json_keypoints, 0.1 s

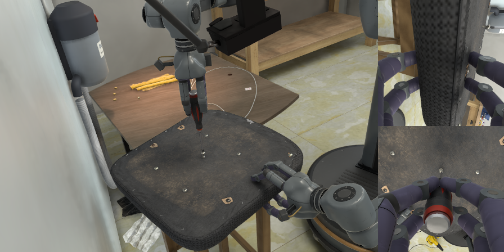R 679 -323 382, 0 0 -100, -72 -69 0, 0, tips 23 -10 176, 22 8 174, -22 6 174, -22 -9 174. L 647 -111 167, -11 -90 -42, -5 -42 91, 63, tips 22 46 175, 22 -37 175, -22 -36 174, -22 46 175. Camera 1243 318 873, -53 -65 -54, -71 69 -14
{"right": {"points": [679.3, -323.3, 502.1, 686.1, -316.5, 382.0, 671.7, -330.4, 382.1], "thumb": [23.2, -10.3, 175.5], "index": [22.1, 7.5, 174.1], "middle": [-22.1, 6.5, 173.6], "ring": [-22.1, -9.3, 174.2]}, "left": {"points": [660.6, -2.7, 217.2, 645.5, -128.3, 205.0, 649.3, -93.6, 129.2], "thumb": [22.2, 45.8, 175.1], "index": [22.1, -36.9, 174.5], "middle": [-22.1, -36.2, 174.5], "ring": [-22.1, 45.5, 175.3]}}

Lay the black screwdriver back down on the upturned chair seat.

{"right": {"points": [678.3, -326.3, 512.8, 685.2, -318.2, 392.9, 670.4, -331.7, 392.8], "thumb": [21.3, 0.8, 170.4], "index": [23.1, -10.4, 165.1], "middle": [-21.1, -10.4, 164.6], "ring": [-21.1, 10.7, 164.2]}, "left": {"points": [660.7, -4.1, 218.2, 645.5, -126.2, 196.6, 649.3, -96.2, 134.6], "thumb": [22.2, 14.6, 167.4], "index": [22.1, 5.2, 158.5], "middle": [-22.1, 6.8, 156.5], "ring": [-22.1, -3.4, 160.3]}}
